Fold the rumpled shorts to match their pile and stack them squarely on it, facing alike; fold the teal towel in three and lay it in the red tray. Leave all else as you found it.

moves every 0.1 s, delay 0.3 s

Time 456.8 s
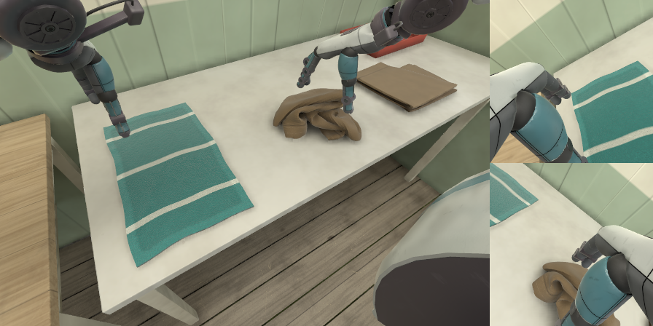C550 R548580373500600500438501579119t521486652i530630654m506630655e634458292 L432570343500600500561500421119t522514652i530370654m506370654e365533243 E463550

hold
E490498
E464492
E431484
E402477
E389474
E397475
E425482
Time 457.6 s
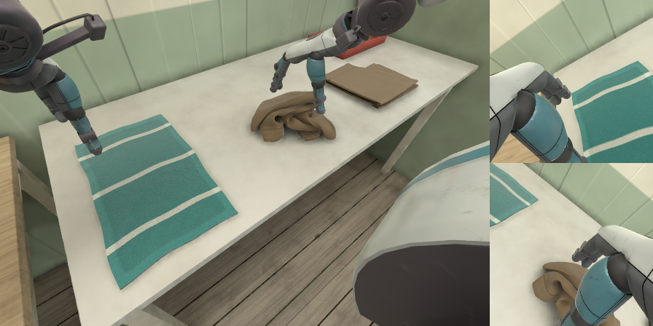C548 R525581379500600500427501568119t521486652i530630654m506630655e622459312 L415571331500600500573500431119t522514652i530370654m506370654e364534220 E453548

hold
hold
hold
hold
hold
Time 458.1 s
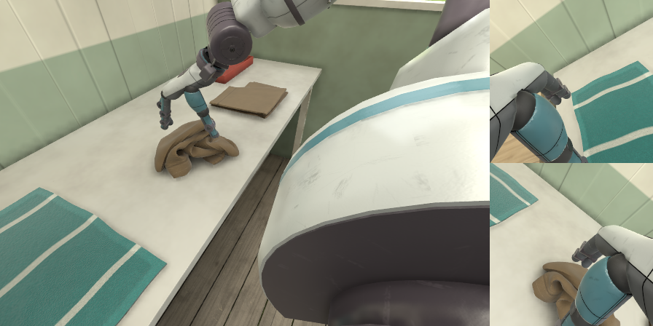C542 R461583375500600500405501531119t521486652i530630654m506630655e577461354 L380573285500600500595500468119t522514652i530370654m506370654e381536164 E429542

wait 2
R500498500 L500498500e500504501
R500494500e505500502 L500494500e501510503
R500488500e509499504 L500488500e502512505
R500482500e510495505 L500482500e503508506
R500477500e510490504 L501477500500500501500e504503506
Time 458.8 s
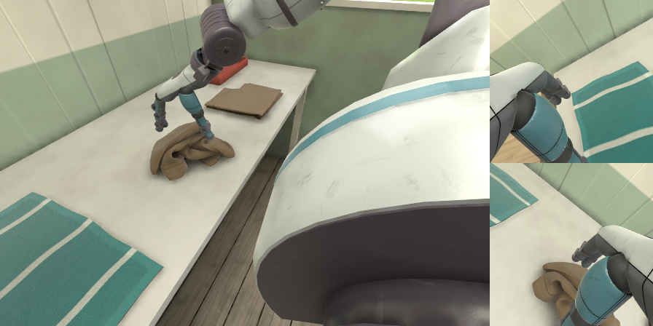C542 R459583374501600500405501530119t521486652i530630654m506630655e576461355 L380572284500600500595500469119t522514652i530370654m506370654e381537163 E428542

R500473500500500501500e511488502 L500472500e504499507
R500473500e510487502 L500473500e504495507
R500476500e508487503 L500477500e504491505
R500478501e506487504 L500479500e504490503
R500478501e506487504 L500478500e504489503
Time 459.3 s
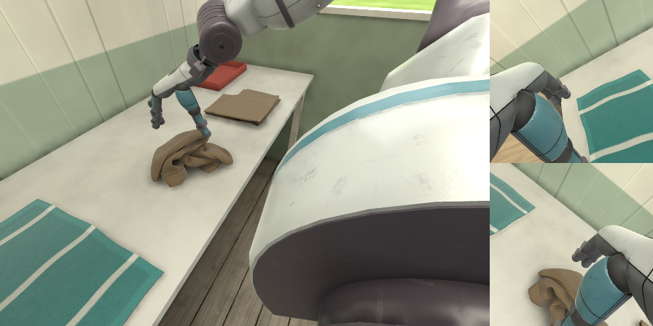C542 R457581375499600500405499530119t521486652i530630654m506630655e579467357 L378570284500600501595500469119t522514652i530370654m506370654e381549166 E428542

R500477500e506486504 L500477500e505488503
R500479499e505487505 L500478500e505486502
R500478499e506487505 L501477500e505486503
R500478500e506487505 L501478500500500501500e506486502
R500477500e506487505 L500477500e506485502
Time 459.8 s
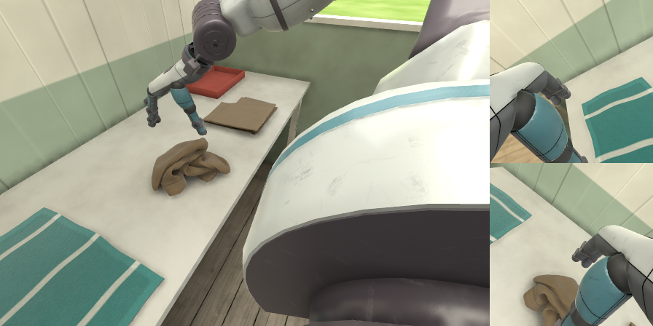C542 R454581376499600500405499530119t521486652i530630654m506630655e579472360 L375570285500600500595500469119t522514652i530370654m506370654e380555169 E428542

R500480500e506488506 L500479500e507485501
R500479500e506489506 L500479500e507485501
R500479500500500501500e507489506 L500479500e508485501
R500479500e507490507 L500479500e509484500
R501479501e507491508 L501479500e510484500
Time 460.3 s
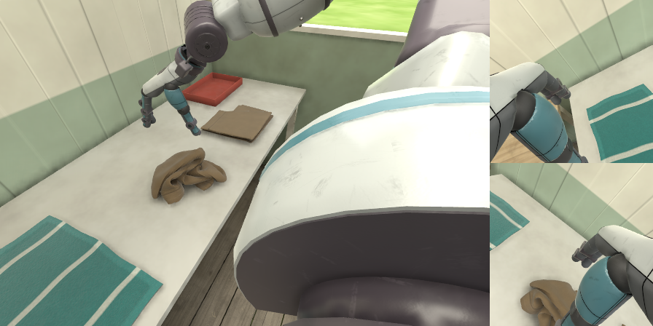C542 R450582377499600500405499530119t521486652i530630654m506630655e578478364 L371571287499600500595501469119t522514652i530370654m506370654e378560172 E428542

R500479500e507493510 L501480500e512485500
R500479500e507496511 L500481500e514487501
R500483500500500499500e506499513 L499483500e515488500
R500489500e505504514 L499490500500500499500e517491499
R500495500500500499500e503507512 L499498500e514501502
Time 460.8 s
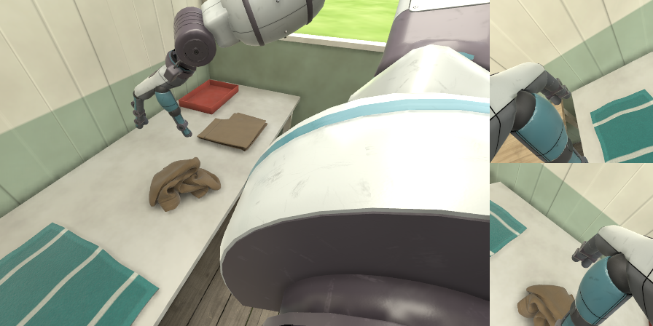C542 R442584379498600500405499530119t521486652i530630654m506630655e574487370 L363574289499600500595501469119t522514652i530370654m506370654e376566175 E428542

R499501500500500499500 L500504501500500499500e509511504
L500507500e503512504
L499500500e500504503
L499494500500500501500
hold
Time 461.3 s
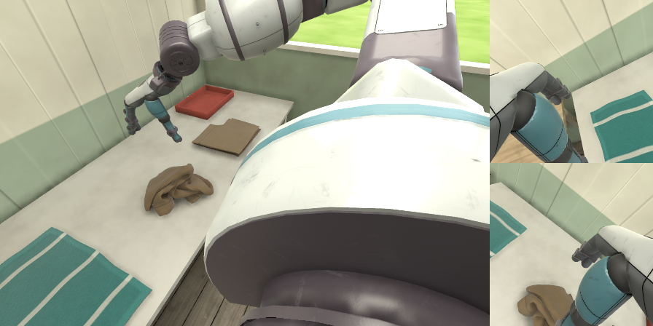C542 R435591382501600499405501530119t521486652i530630654m506630655e569499379 L356581291501600500595499469119t522514652i530370654m506370654e376574178 E428542

hold
B500499500
B499496499
B499493499
B499490499
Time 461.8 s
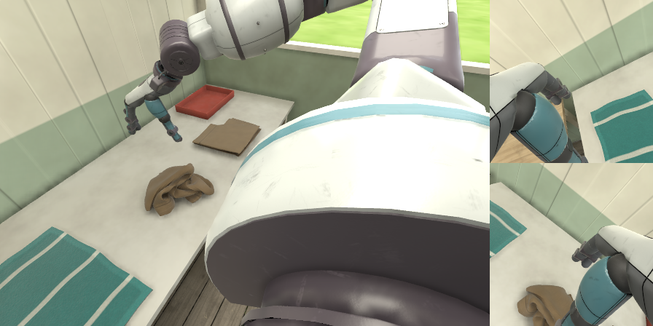C542 R435590382500600500405500530119t521486652i530630654m506630655e569498378 L356580291500600500595500469119t522514652i530370654m506370654e376575178 E428542

R502500502500500500500 B499488498
B498485498
B497482497
R500499500 B497480497
B497478497
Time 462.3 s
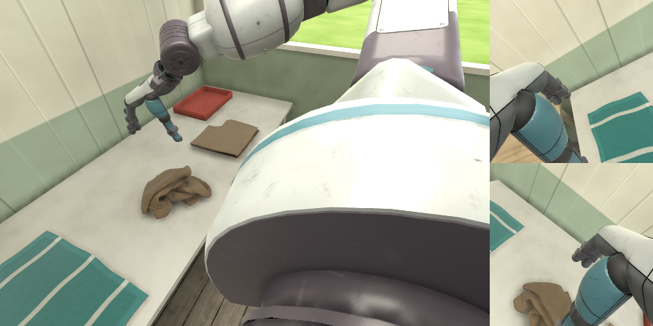C542 R435590382501600500405501530119t521486652i530630654m506630655e569498378 L356580291500600500595500469119t522514652i530370654m506370654e376575177 E428542

B497475497
B496473496
B496471496
B496469496
B495467495
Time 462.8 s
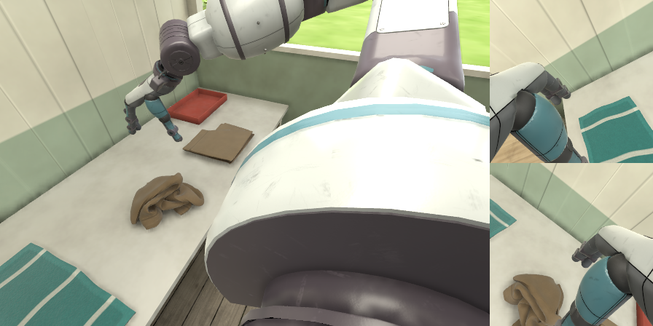C542 R435590382501600500405501530119t521486652i530630654m506630655e568498377 L356580291500600500595500469119t522514652i530370654m506370654e376575177 E428542

B495465495
B495464495
B495462495
B494461494
B494460494
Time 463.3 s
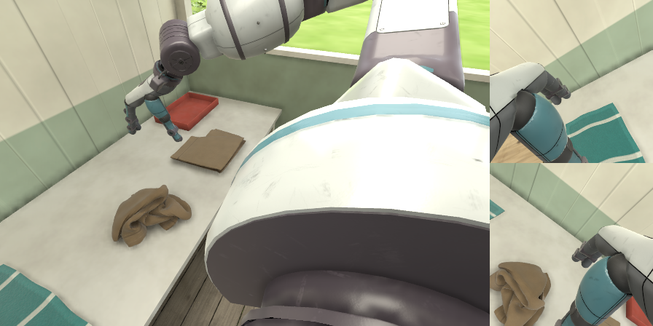C542 R435590382500600500405501530119t521486652i530630654m506630655e568498377 L356580291500600500595500469119t522514652i530370654m506370654e376575176 E428542

B494460494
B494459494
B494458494
B495458494
B495458494
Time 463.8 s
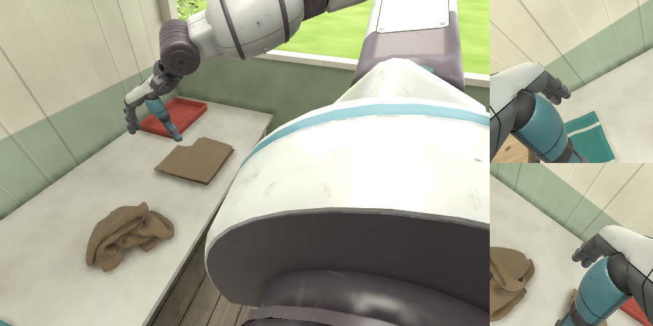C542 R435590382500600500405500530119t521486652i530630654m506630655e568498376 L356580291500600500595500469119t522514652i530370654m506370654e375575176 E428542

B494458494
B494459494
B494459494
B494460494
B494460495
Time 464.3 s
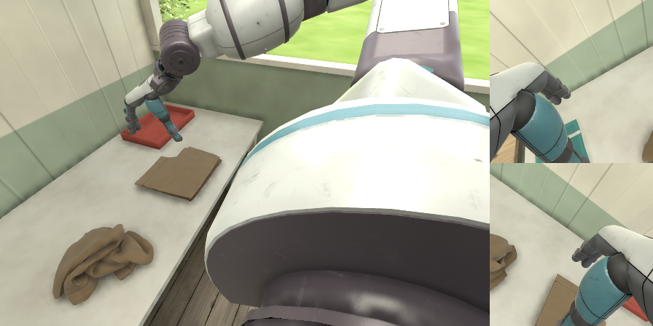C542 R435590382501600500405501530119t521486652i530630654m506630655e568498376 L356580291500600500595500469119t522514652i530370654m506370654e376575176 E428542

B495462495
B495463495
B495465495
B495466495
B496468495
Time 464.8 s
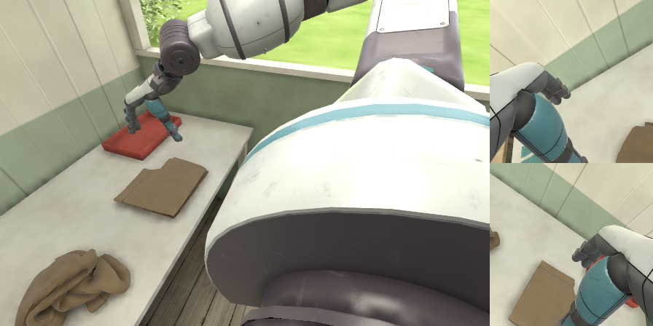C542 R435590382500600500405500530119t521486652i530630654m506630655e568498376 L356580291500600500595500469119t522514652i530370654m506370654e376575176 E428542

B496469495
B496471496
B496474497
B497476497
B497478497
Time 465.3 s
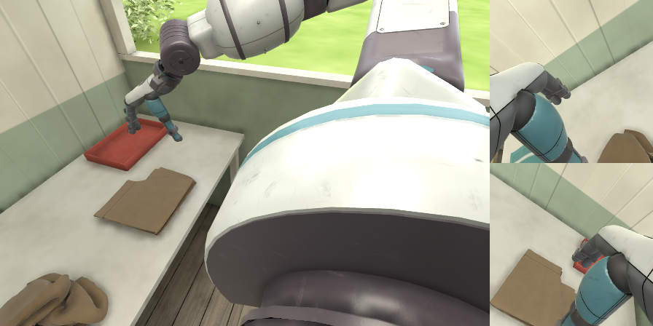C542 R435590382500600500405500530119t521486652i530630654m506630655e568498377 L356580291500600500595500469119t522514652i530370654m506370654e376575176 E428542

B497481497
B498484497
B498486498
B499489499
B499492499
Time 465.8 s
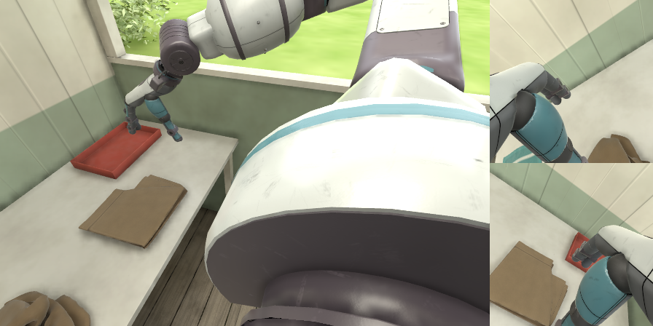C542 R435590382500600500405500530119t521486652i530630654m506630655e568498377 L356580291500600500595500469119t522514652i530370654m506370654e376575177 E428542

B499495499
B499497499
hold
hold
hold
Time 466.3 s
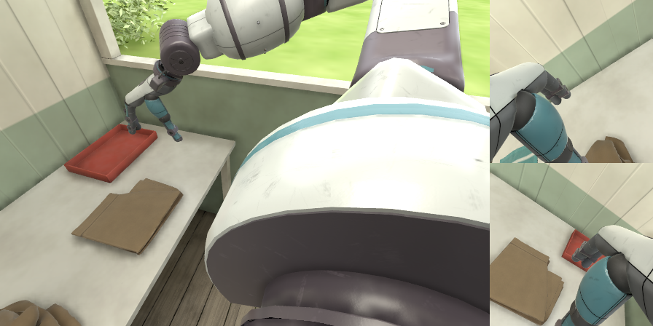C542 R435590382500600500405501530119t521486652i530630654m506630655e569498378 L356580291500600500595500469119t522514652i530370654m506370654e376575178 E428542

hold
hold
hold
hold
E509502
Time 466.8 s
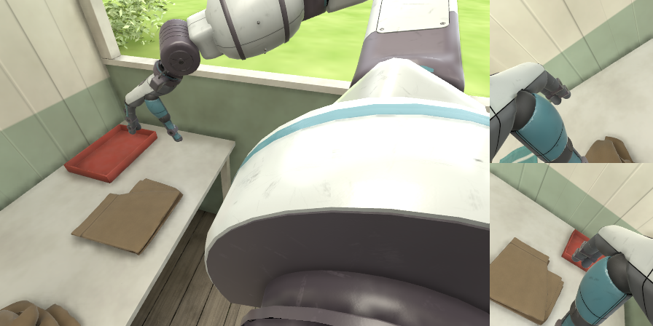C542 R435590382500600500405501530119t521486652i530630654m506630655e569498378 L356580291500600500595500469119t522514652i530370654m506370654e376575178 E428542

E532506
E564512
E597517
E626523
E646526
E655528
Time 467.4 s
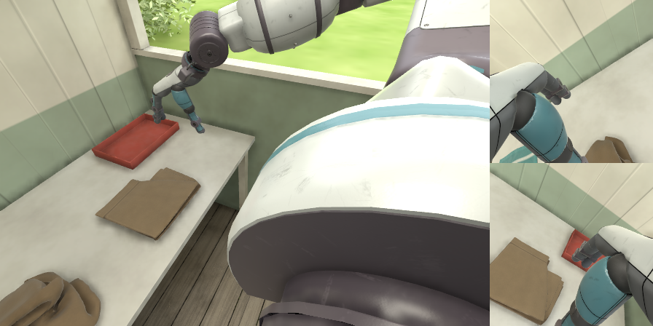C544 R459590390500600500410500544119t521486652i530630654m506630655e590497367 L367580312500600500589500455119t522514652i530370654m506370654e370574197 E437544

E652527
E638525
E614521
E581515
hold
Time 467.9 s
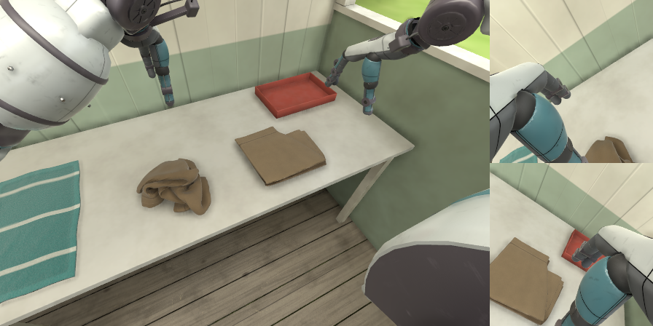C551 R580587376500600500464500593119t521486652i530630654m506630655e660495269 L459577382500600500535500406119t522514652i530370654m506370654e383571296 E480551

hold
hold
hold
hold
hold
